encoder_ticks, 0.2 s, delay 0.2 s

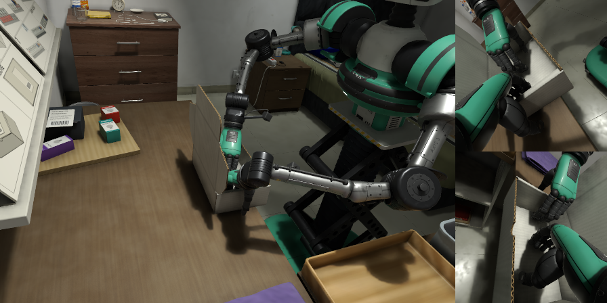R joints 70 42 -92 98 70 -38 -6, 470 -38 784, 1 -2 -100, 44 90 -1, 57, tips 15 11 124, 21 83 125, 4 83 125, -12 83 121, -28 86 109. L joints 44 30 -43 79 78 -77 -66, 499 109 788, 0 2 -100, 3 100 2, 57, tips 14 -10 124, 21 -83 125, 4 -83 125, -12 -83 121, -28 -85 109. Torso joints 262. Base. Camera 823 692 1402, -34 -75 -56, -93 34 11
2849,2522,1005,3166,2849,1613,1980,57,15,11,124,21,83,125,4,83,125,-12,83,121,-28,86,109,2549,2392,1561,2952,2932,1173,1300,57,14,-10,124,21,-83,125,4,-83,125,-12,-83,121,-28,-85,109,262,0,0,2048

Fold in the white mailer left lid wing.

2831,2509,1000,3138,2842,1634,1968,57,15,11,124,21,83,125,4,83,125,-12,84,121,-28,86,109,2552,2389,1560,2944,2932,1172,1297,57,14,-10,124,21,-82,125,4,-83,125,-12,-83,121,-28,-85,109,262,0,0,2048
